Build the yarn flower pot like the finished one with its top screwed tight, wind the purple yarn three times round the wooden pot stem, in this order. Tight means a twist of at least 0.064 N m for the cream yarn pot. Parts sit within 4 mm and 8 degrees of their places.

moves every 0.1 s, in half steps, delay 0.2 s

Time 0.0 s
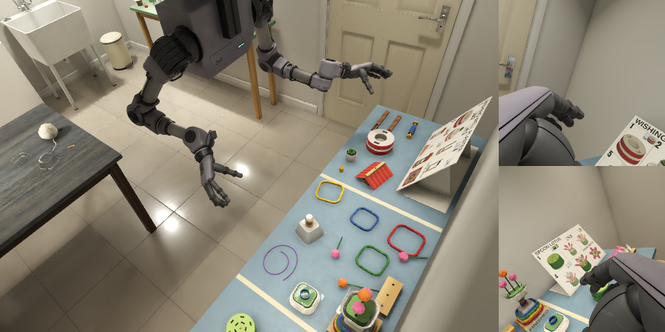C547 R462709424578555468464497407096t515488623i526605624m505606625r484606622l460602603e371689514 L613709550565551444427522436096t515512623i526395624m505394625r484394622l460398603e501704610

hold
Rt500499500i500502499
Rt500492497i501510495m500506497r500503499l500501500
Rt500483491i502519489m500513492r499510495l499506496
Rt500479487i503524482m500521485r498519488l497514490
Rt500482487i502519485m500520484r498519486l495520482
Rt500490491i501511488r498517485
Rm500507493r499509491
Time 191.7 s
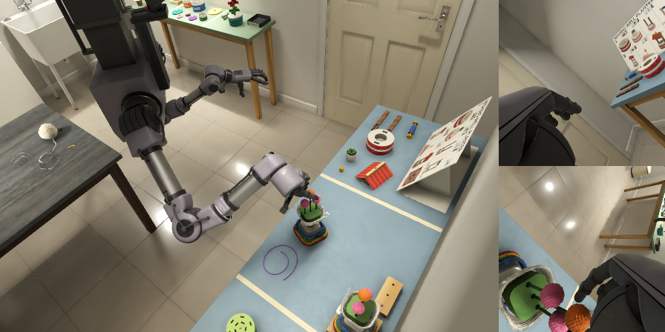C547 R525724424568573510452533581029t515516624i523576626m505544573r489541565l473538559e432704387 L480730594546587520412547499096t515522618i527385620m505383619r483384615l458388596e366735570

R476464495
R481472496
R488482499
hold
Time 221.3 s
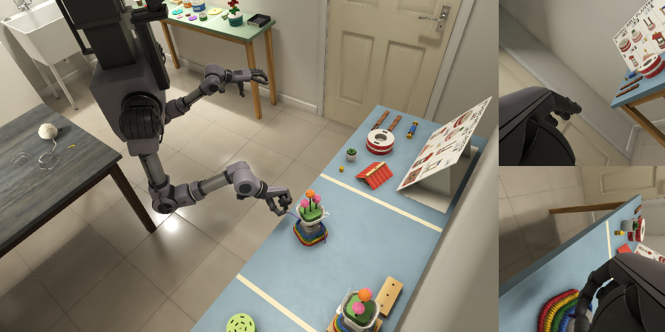C547 R504763432544570444559525577000t516539609i521551610m505545564r488542557l472540552e393737440 L480730594546587520412547499096t515522618i527385620m505383619r483384615l458388596e366735570

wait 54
Rt500501499i500499498m500499502r500499501l500499501
Rt500493500i501509499m500499505r500499505l500499504
Rt500487500i502516499m500498508r500499505l501498506
Rt499486501i501516500m500499507r500499506l500498506
Rm500500505r500499505l500499504
Rt500496500
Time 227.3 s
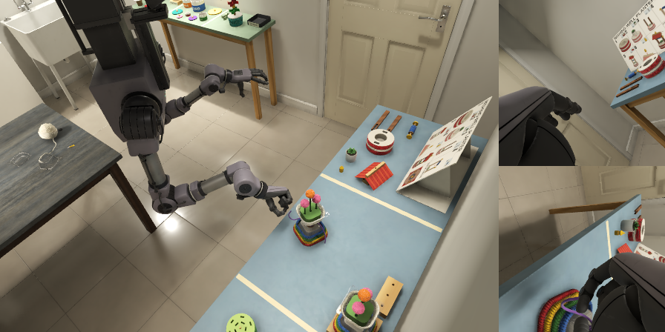C547 R505763432544570444559525577007t516530609i522562609m505543571r489541562l473538557e393737440 L480730594546587520412547499096t515522618i527385620m505383619r483384615l458388596e366735570

Rm500501501
hold
R491492498
R480480497500504500500
R458460493500508503500
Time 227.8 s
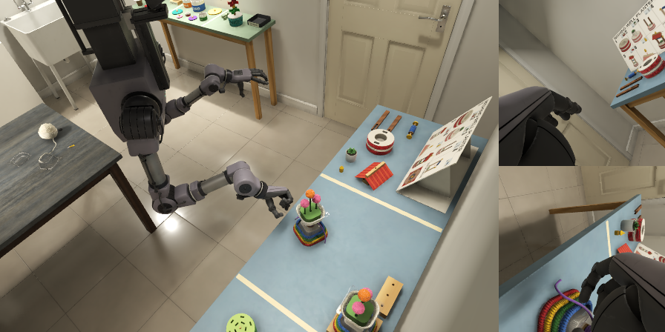C547 R504763432544570444559525577017t516524609i523568609m505544574r489540566l473538560e392737440 L480730594546587520412547499096t515522618i527385620m505383619r483384615l458388596e366735570

R439442492500510503500
R429434495500512503500
R425434497500512503500
R441448499500510503500
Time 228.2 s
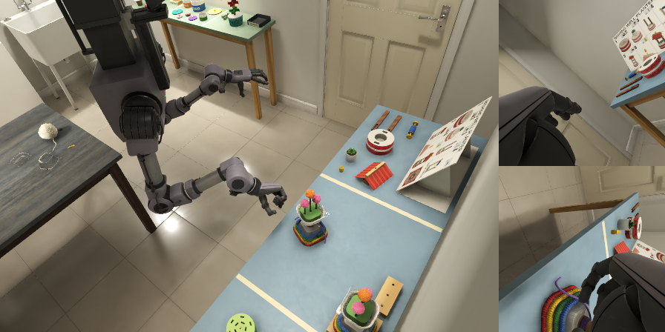C547 R495754431541570442562525574017t516524609i523568609m505544574r489540566l473538560e385736442 L480730594546587519412547499096t515522618i527385620m505383619r483384615l458388596e366735571

R464466498500506503500
R483482500502504501500
R493492500500502500500
hold
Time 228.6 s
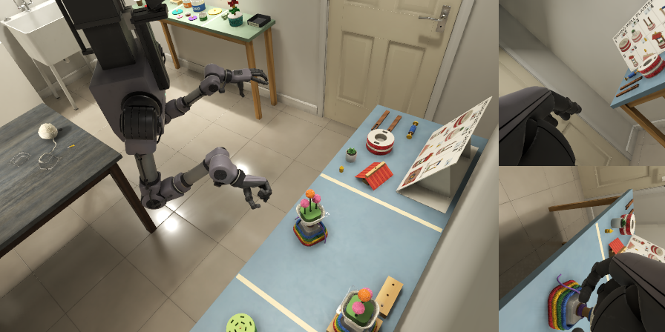C547 R484745431536571440566526571017t516524609i523568609m505544574r489540566l473538560e381736446 L480730594546587520412547499096t515522618i527385620m505383619r483384615l458388596e366735570

hold
hold
hold
hold
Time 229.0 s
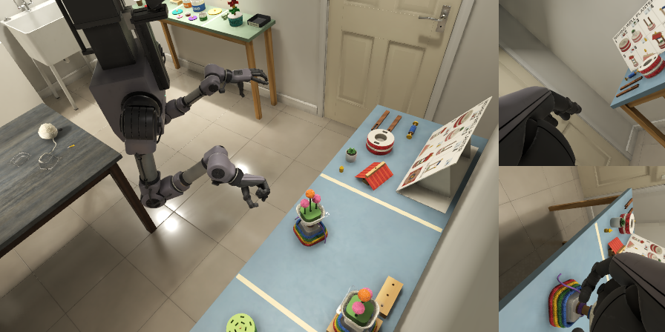C547 R483744431536571440566526570017t516524609i523568609m505544574r489540566l473538560e381736447 L480730594546587520412547499096t515522618i527385620m505383619r483384615l458388596e366735570

hold
hold
hold
hold
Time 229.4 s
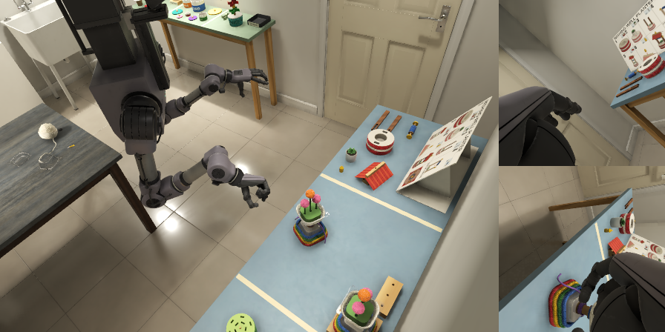C547 R483744431536571440566526570017t516524609i523568609m505544574r489540566l473538560e381736447 L480730594546587520412547499096t515522618i527385620m505383619r483384615l458388596e366735570

hold
hold
